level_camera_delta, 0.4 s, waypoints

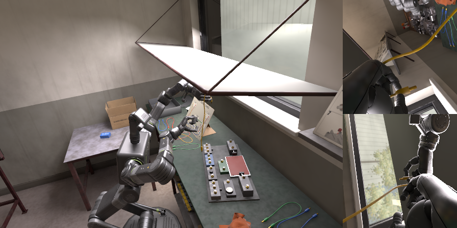R 88 627 1147, 98 19 2, 12 -67 73, 13, tips 17 27 106, 17 67 108, 6 44 75, -10 40 66, -21 39 60. L 191 511 1241, 94 31 -9, 10 1 100, 0, tips 17 -35 106, 18 -56 108, 7 -45 63, -10 -42 56, -22 -42 51. Base. Camera 1025, -6 42 90, 99 13 0

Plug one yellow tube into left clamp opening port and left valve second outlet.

R481572503460510529501t500500500i500499499m500500500r500500500l501500500 L500500500500500500499t503478486i505520485m500500500r500500500l500500500 B500500500
